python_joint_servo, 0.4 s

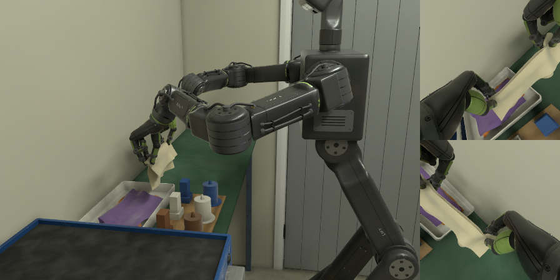R joints 83 22 -87 93 51 -73 65, 558 -17 158, 0 0 -100, 98 18 0, 0, tips 13 39 123, 25 53 126, 7 54 126, -10 43 56, -22 42 50. L joints 74 46 -75 103 54 -69 47, 555 174 158, 0 0 -100, -98 19 0, 2, tips 15 -34 125, 25 -51 126, 6 -51 127, -10 -43 56, -22 -42 51. Torso joints 479. Base. Camera 163 1215 532, 18 -94 -28, -98 -18 -2
right.servo_j([1.455, 0.388, -1.517, 1.627, 0.888, -1.282, 1.130])
right.gripper.move(0.000)
right.move_thumb(0.013, 0.039, 0.123)
right.move_index(0.025, 0.053, 0.126)
right.move_middle(0.007, 0.054, 0.126)
right.move_ring(-0.010, 0.043, 0.056)
right.move_little(-0.022, 0.042, 0.050)
left.servo_j([1.295, 0.805, -1.303, 1.790, 0.941, -1.210, 0.817])
left.gripper.move(0.002)
left.move_thumb(0.015, -0.034, 0.125)
left.move_index(0.025, -0.051, 0.126)
left.move_middle(0.006, -0.051, 0.127)
left.move_ring(-0.010, -0.043, 0.056)
left.move_little(-0.022, -0.042, 0.051)
torso.move(0.479)
base.move(0.000, 0.000, 0.000)

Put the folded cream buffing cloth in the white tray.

right.servo_j([1.454, 0.395, -1.515, 1.631, 0.889, -1.280, 1.128])
right.move_thumb(0.020, 0.074, 0.104)
right.move_index(0.018, 0.033, 0.115)
right.move_middle(0.004, 0.032, 0.113)
right.move_ring(-0.011, 0.043, 0.056)
right.move_little(-0.021, 0.041, 0.051)
left.servo_j([1.296, 0.801, -1.304, 1.790, 0.938, -1.215, 0.819])
left.gripper.move(0.000)
left.move_thumb(0.020, -0.074, 0.105)
left.move_index(0.017, -0.029, 0.115)
left.move_middle(0.004, -0.029, 0.113)
left.move_ring(-0.010, -0.044, 0.055)
left.move_little(-0.021, -0.042, 0.051)
base.move(0.003, 0.095, -0.003)
